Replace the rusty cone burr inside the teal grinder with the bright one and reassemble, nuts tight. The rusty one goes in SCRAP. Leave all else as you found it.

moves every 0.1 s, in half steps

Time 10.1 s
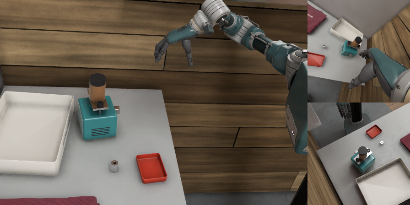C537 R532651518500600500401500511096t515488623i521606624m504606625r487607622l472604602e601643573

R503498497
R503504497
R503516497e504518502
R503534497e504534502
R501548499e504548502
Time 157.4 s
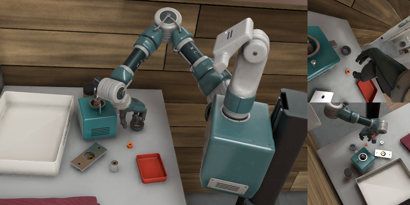C537 R497707500500600501574500568032t515523624i524570625m506570625r490540566l479539559e526628538

R425398546500562500500e516474499
R412410556501574499500e499482490
R408424560501578499500
R411450557503576500500
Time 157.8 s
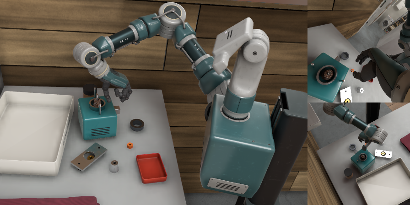C537 R484690509501600500594499534032t515523624i524570625m506570625r490540566l479539559e527624536

R418472553503570500500e464504471
R435496542503556500500e462508472
R454510530503540500500e469516479
R474518516501524501500e480520491
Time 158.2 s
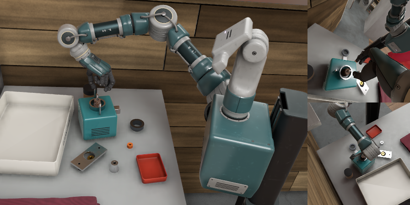C537 R468685519501600500599499487032t515523624i524570625m506570625r490540566l479539559e520626532

R488516508501512501500
R497510500
R500506497
hold
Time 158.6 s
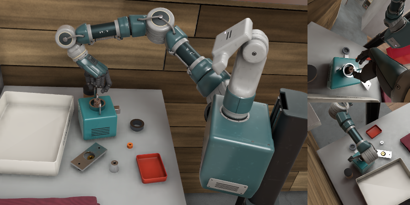C537 R466688520501600500598499482032t515523624i524570625m506570625r490540566l479539559e519628531

hold
hold
R503504497
R504510496
R504524496
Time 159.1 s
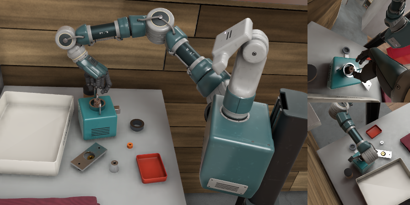C537 R466689520501600500598499482032t515523624i524570625m506570625r490540566l479539559e519628531

R503536497
R503544497
R503546497
R503540497
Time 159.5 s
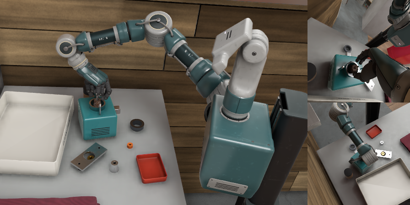C537 R466696520501600500598499482032t515523624i524570625m506570625r490540566l479539559e518632532

R503532497t500503500i500497500m500498500
R503520497t500509500i500492500m500492500
R503510497t500504500i500498500m500499500
Rt501515496i499493498m500493498r500500498l500500499
